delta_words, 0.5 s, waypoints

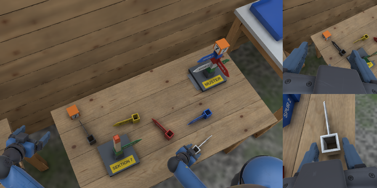R 334 1463 402, 57 67 48, 64 0 -76, 54. L -376 1086 364, 18 64 74, 97 0 -23, 94. Base. Camera 1504, 4 89 45, 100 -4 0

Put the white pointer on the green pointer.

R right 5 down 6 away 3 tipaway 0 close 54 L right 0 B500500500
